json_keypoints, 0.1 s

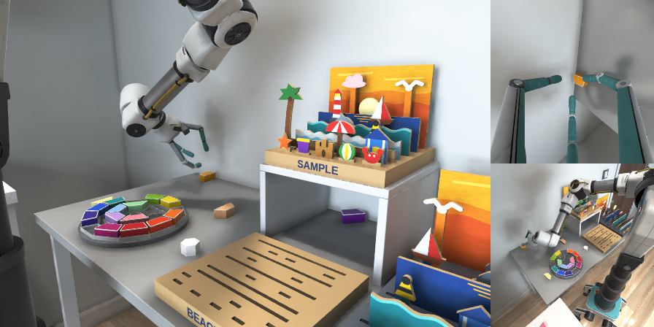R 712 25 100, 74 -20 -64, -40 64 -66, 50, tips 0 -32 199, 28 16 199, -27 15 200. Base. Camera -278 -513 346, 91 35 -24, 35 -94 -2
{"arm": {"points": [622.4, 48.6, 176.5, 725.6, 2.4, 123.0, 697.9, 47.3, 76.8], "thumb": [0.0, -31.6, 199.1], "index": [27.6, 16.0, 199.3], "middle": [-26.7, 15.4, 199.5]}, "base": [0.0, 0.0, 0.000]}

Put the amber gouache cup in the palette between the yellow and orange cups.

{"arm": {"points": [658.2, 53.7, 135.2, 771.9, 16.6, 98.6, 739.0, 39.3, 40.8], "thumb": [0.0, -31.7, 199.1], "index": [27.6, 16.1, 199.2], "middle": [-26.8, 14.8, 199.1]}, "base": [-0.1, 0.1, 0.000]}
